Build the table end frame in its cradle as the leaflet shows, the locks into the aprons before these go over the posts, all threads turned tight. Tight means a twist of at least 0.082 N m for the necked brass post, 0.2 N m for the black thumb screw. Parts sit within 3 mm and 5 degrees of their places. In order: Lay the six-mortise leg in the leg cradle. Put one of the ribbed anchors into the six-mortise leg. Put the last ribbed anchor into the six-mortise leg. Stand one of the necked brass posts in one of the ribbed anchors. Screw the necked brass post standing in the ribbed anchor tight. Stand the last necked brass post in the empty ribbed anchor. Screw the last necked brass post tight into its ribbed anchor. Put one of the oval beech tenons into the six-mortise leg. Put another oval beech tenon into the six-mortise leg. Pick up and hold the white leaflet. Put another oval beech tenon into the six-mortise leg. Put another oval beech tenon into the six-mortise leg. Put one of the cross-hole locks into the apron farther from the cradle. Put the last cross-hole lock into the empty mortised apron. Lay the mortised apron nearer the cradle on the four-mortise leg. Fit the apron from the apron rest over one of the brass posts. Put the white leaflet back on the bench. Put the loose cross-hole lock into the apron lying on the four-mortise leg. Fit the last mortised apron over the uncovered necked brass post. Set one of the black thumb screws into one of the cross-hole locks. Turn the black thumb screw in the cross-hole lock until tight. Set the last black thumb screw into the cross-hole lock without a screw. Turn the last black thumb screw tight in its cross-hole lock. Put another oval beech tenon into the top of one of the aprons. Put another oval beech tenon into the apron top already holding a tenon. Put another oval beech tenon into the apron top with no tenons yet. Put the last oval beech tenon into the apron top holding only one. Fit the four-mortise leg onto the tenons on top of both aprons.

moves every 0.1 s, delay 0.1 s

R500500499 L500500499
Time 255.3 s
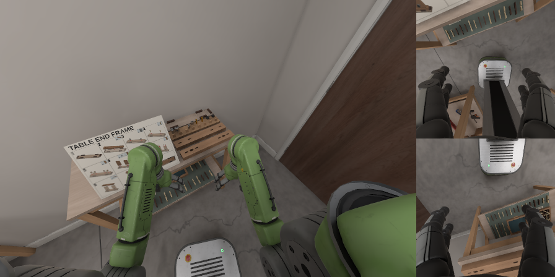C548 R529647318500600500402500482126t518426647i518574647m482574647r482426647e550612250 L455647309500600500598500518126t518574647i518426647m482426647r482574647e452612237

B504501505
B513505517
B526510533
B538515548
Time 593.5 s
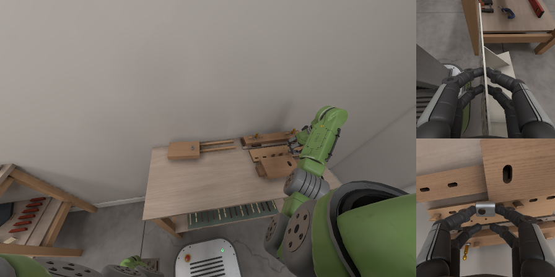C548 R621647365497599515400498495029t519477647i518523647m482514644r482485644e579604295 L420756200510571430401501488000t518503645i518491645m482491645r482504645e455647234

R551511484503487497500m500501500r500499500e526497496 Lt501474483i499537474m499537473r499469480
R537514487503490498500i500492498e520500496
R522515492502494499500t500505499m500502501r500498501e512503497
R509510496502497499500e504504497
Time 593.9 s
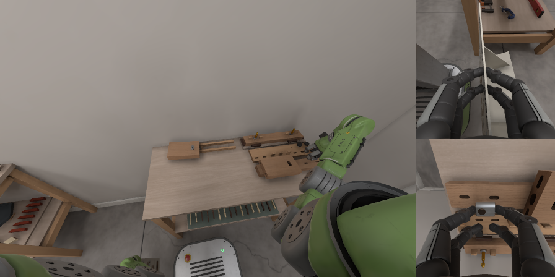C548 R641652360497598518402501478029t519477647i518523647m482514644r482485644e589602294 L420756200510571430401501488000t519503645i518491645m482491645r482504645e455647234

Rt500506498m500499500r500500501
R499498499m500499500
Rt500505498i500493498m500501500r500499500
Rt500504499i500494498
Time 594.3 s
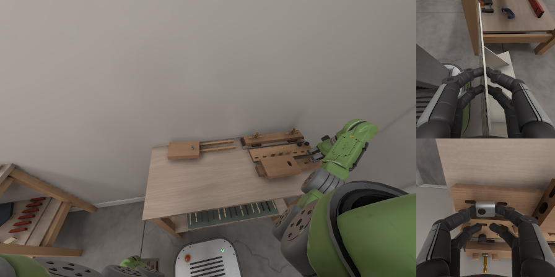C548 R644654359497598520403502475029t519477647i518523647m482514645r482485645e591602294 L420756200510571430401501488000t519503645i518491645m482491645r482504645e455647234

Ri500494499m500503501r500498500
Rt500505499i500492498m500500499r500501500
R498498498t500507498i500490497m500497499r500503499
hold
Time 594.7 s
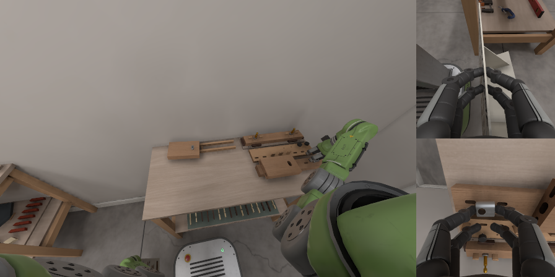C548 R644655359497598520403502475030t519477647i518523647m482516645r482484645e590602294 L420756200510571430401501488000t519503645i518491645m482491645r482504645e455647234

hold
Ri500491498m500499500
Rt500506498i500492498m500501500r500499500
R499500500t500505499i500494499m500503501r500497501
R499503500499500499500
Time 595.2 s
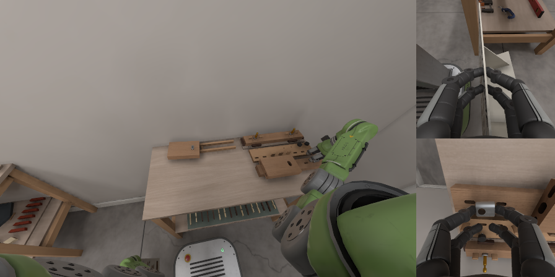C548 R644654359497598520403502475029t519477647i518523647m482513644r482486644e590602293 L420756200510571430401501488000t519503645i518491645m482491645r482504645e455647234

R499506500
R499508500499500499500
R499508500499500499500t500504498i500494498m500502500r500499500
R499507500499500499500t500503499i500495499m500502501r500498501
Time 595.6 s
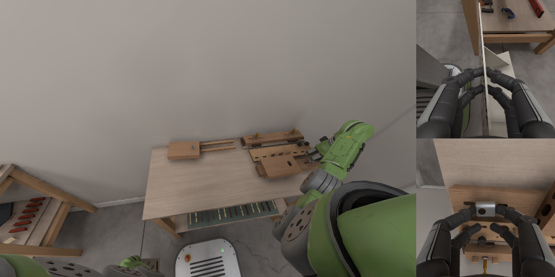C548 R644657359498598519403503475030t519477647i518523647m482516645r482483645e590603294 L420756200510571430401501488000t519503645i518491645m482491645r482504645e455647234

R499503500m500503501
R499501499500500499500t500505499i500492498m500499500r500501500
Rt500508498i500489497m500495498r500505498
hold
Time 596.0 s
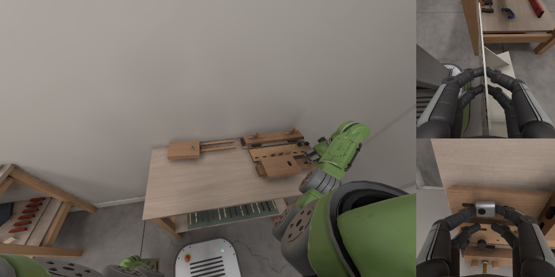C548 R644659360499598518403503475030t519477647i518523647m482518646r482482646e590604294 L420756200510571430401501488000t519503645i518491645m482491645r482504645e455647234

Rm500496499
Rt500504499i500495499m500500501r500500501
Rt500499500i500500501m500503501r500497501
Ri500501500m500504501r500496501
Rt500498500i500502500m500504500r500496500
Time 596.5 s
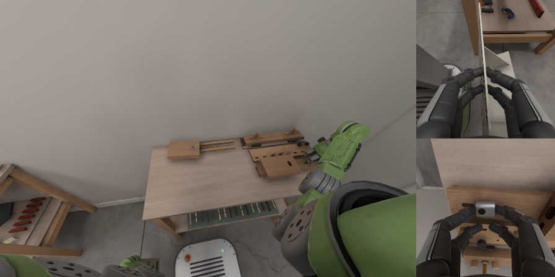C548 R644659360499598517403504475030t519477647i518523647m482514645r482486645e590604294 L420756200510571430401501488000t519503645i518491645m482491645r482504645e455647234

Rt500498500i500503500m500504500r500496500
Rt500498499i500504500m500504500r500496500
Rt500493499i500510500m500511501r500489501
Rt500494499i500511500m500511501r500489501
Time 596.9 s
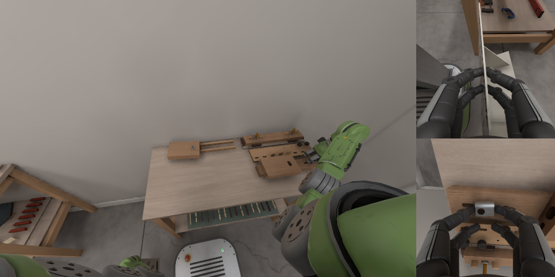C548 R644659360499598517403504475034t519474647i518523646m482519645r482481645e590604294 L420756200510571430401501488000t519503645i518491645m482491645r482504645e455647234

Rt500497500i500512501m500510501r500491501
R499500499i500510501r500495501
R499497499
R499493499
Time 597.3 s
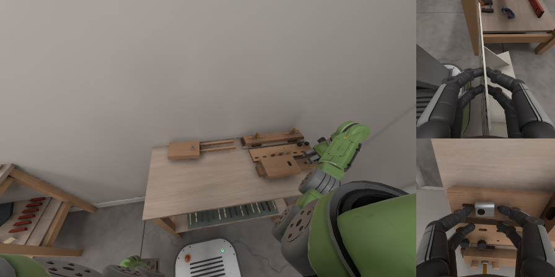C548 R644659360499598517403504475047t519469646i518532646m482530646r482470646e590604294 L420756200510571430401501488000t519503645i518491645m482491645r482504645e455647234

R499486499i500502500
R500479500i500496500
R499481499i500495500
R499489499i500495500
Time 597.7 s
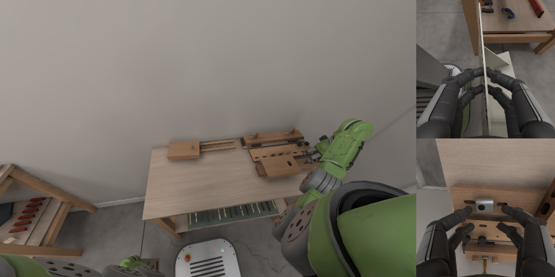C548 R643654359499598518403504476051t519469646i518536647m482530646r482470647e590602294 L420756200510571430401501488000t519503645i518491645m482491645r482504645e455647234

hold
hold
hold
R489491505500506504500t500494500i500505500m500506500r500494500
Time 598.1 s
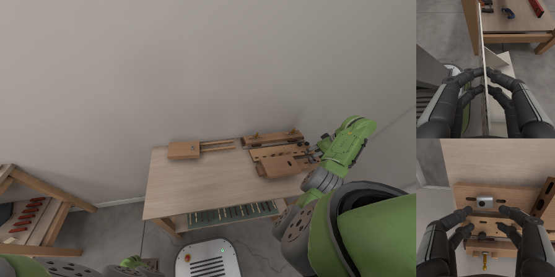C548 R643652360499598517403504475046t519469646i518532647m482530646r482470647e590601295 L420756200510571430401501488000t519503645i518491645m482491645r482504645e455647234

R475484513500513508500t500488500i500511500m500512500r500488500
R460482522500520513500t500484500i500516500m500517500r500483500
R448486526499525516500t500482500i500518500m500519500r500481500
R442490528497527518500t500482500i500519500m500519500r500481500
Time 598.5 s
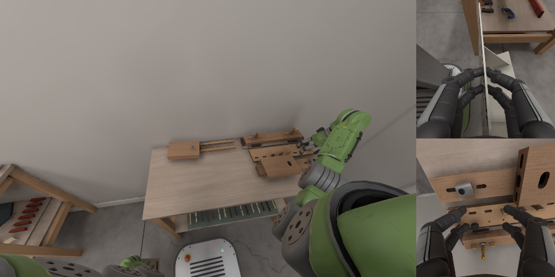C548 R631647366490598518401491496071t519456646i518543647m482543646r482457647e588600297 L420756200510571430401501488000t519503645i518491645m482491645r482504645e455647234

R439493527494527518500t500482500i500519500m500518500r500482500
R438495525492525517500
R437498522490523516500m500507500
R436499519489521514500e482500514
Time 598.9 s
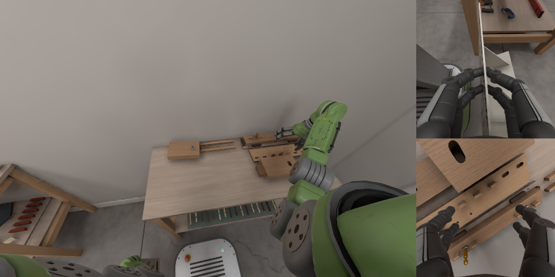C548 R606645377474595516411470535111t519436647i518564647m482563647r482437647e582600303 L420756200510571430401501488000t519503645i518491645m482491645r482504645e455647234

R434500516487519512500e480500514
R433503511486516510500e477502513
R433504508486514507500e476504512
R433505504486512504500e473504510 Lt499474483r500469479
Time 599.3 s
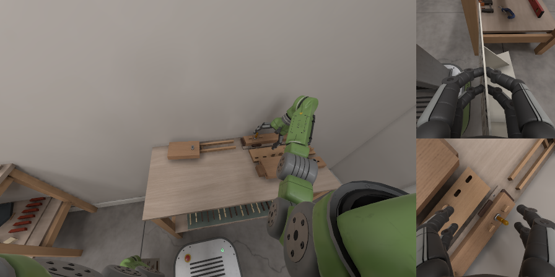C548 R579645383463593506429467562113t519435647i518565647m482565647r482436647e574601308 L420756200510571430401501488000t519503645i518491645m482491645r482504645e455647234

R433505501486510502500
R433506497486509500500
R432506493487508498500
R433505490488508496500
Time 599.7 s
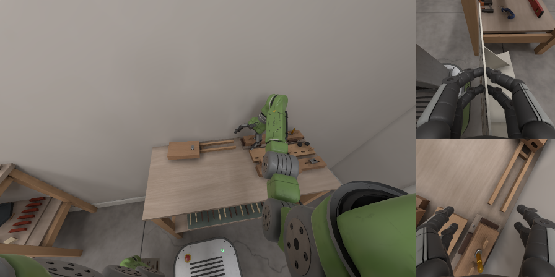C548 R551648382462592493440481577113t519435647i518565647m482565647r482436647e562602312 L420755200510571430401501488000t518503645i518491645m482491645r482504645e456647234

R433504489489508494500
R433503488491509492500
R433502486492509490500
R433500486495511488500e462499498
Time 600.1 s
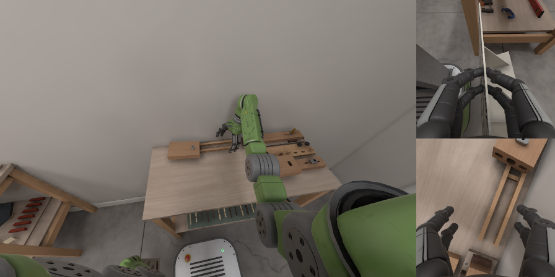C548 R523650378470594484449499586113t519435647i518565647m482565647r482436647e548605312 L421756200510571430401502488000t518503645i518491645m482491645r482504645e456647234

R432498488497513487500e460494497
R432496490500515486500e459494498
R433493492503516486500
R434491496506518487500
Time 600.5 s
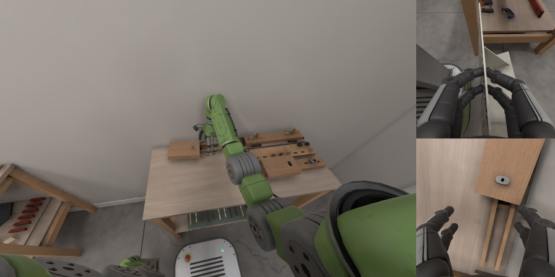C548 R496649373486598485467510594113t519435647i518565647m482565647r482436647e531603311 L421756200510571430401502488000t518503645i518491645m482491645r482504645e456647234

R437491500509518488500
R451496502509514492500
R468502502508510495500
R486503502
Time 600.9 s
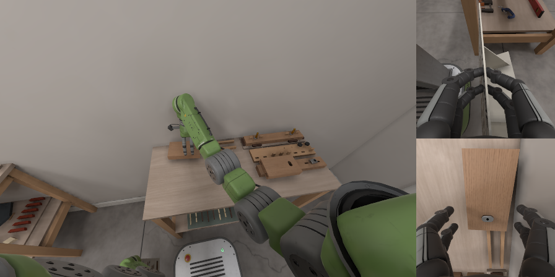C548 R473647373500600497490503599114t519435647i518565647m482565647r482436647e515601311 L421756200510571430401502488000t518503645i518491645m482491645r482504645e457647234

hold
hold
hold
hold
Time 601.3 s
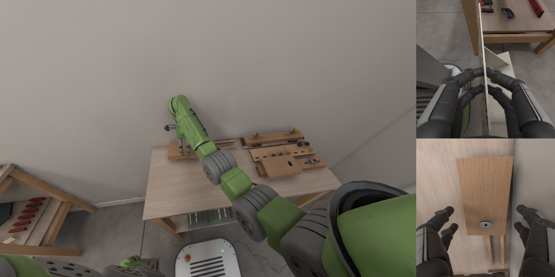C548 R470648374500600499493501600114t519435647i518565647m482565647r482436647e511601311 L421756200510571430401502488000t518503645i518491645m482491645r482504645e456647234

hold
R502500499
R503500499
hold
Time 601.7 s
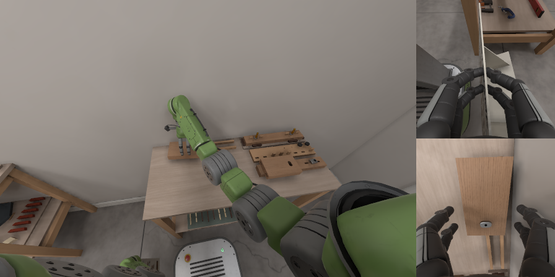C548 R471648374500600499492501600114t519435647i518565647m482565647r482436647e512602311 L421756200510571430401502488000t518503645i518491645m482491645r482504645e456647234

hold
hold
hold
R501505499501501500500
R501512499
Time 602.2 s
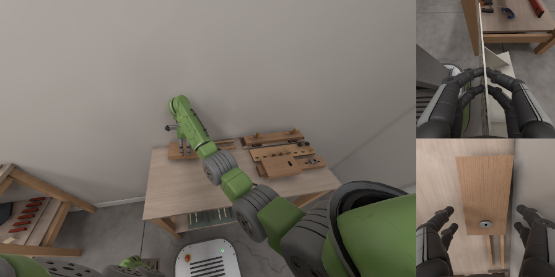C548 R471648374500600499493501600114t519435647i518565647m482565647r482436647e512602311 L421756200510571430401502488000t518503645i518491645m482491645r482504645e456647234

R501519499
R501521499
R502519499
R502514499
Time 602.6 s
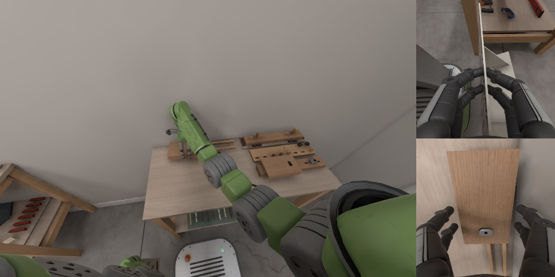C548 R471656374501600500493500600114t519435647i518565647m482565647r482436647e512605310 L421756200510571430401502488000t518503645i518491645m482491645r482504645e456647234

R501506499
hold
R501499499
hold
Rt500505500i500498500m500497500r500502500
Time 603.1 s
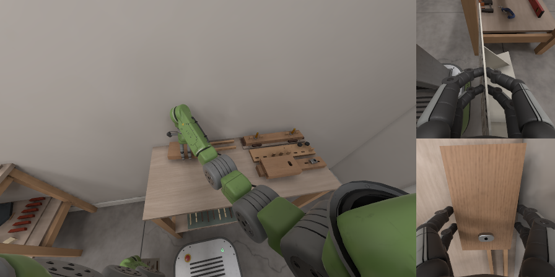C548 R471659374500600500493500600114t519435647i518565647m482565647r482436647e512607310 L421756200510571430401502488000t518503645i518491645m482491645r482504645e456647234

Rt500507500i500496500m500495500r500504500
hold
Ri500496500m500495500r500504500
Rt500497500i500496500m500495500r500504500
Ri500496500m500495500
Ri500496500m500501500r500499500
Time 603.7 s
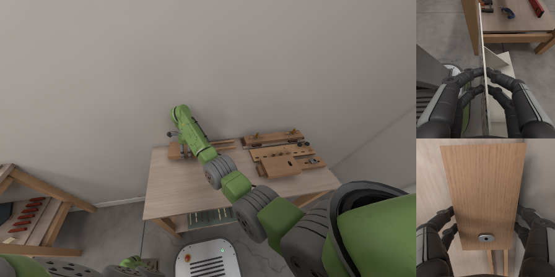C548 R471659374500600500493500600104t519439647i518559647m482558646r482441647e513607309 L421756200510571430401502488000t518503645i518491645m482491645r482504645e456647234

Rt500506501i500493501m500491501r500508501
Rt500521501i500473500m500472500r500528500
Rt500533499i500455495m500453494r500547495
Rt500535497i500449492m500448491r500552492
R501497499t500534498r500551493
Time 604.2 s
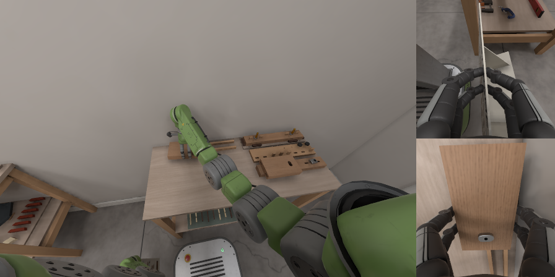C548 R471659374500600500493500600097t519443647i518556647m482556647r482443647e513607309 L421756200510571430401502488000t518503645i518491645m482491645r482504645e456647234

R501494499
R501490499
R501486498501498500500
R498485493505486498500
R495483487509473496500
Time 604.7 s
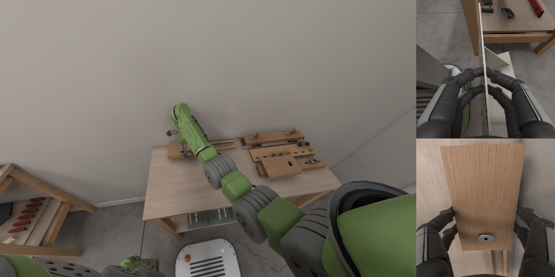C549 R471657373501600500492500600097t519443647i518556647m482556647r482443647e513606309 L421756200510571430401502488000t518503645i518491645m482491645r482504645e456647234

R496487485512462494500
R498490487513457492500
R501493490513455490500
R503492493513456488500
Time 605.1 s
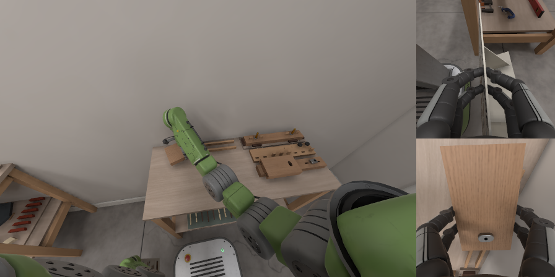C548 R470652369504598517446487583097t519443647i518556647m482556647r482443647e513612300 L421756200510571430401502488000t518503645i518491645m482491645r482504645e456647234

R505492496512456486500
R506491498512457484500
R506489500512458483500
R506489501512458481500
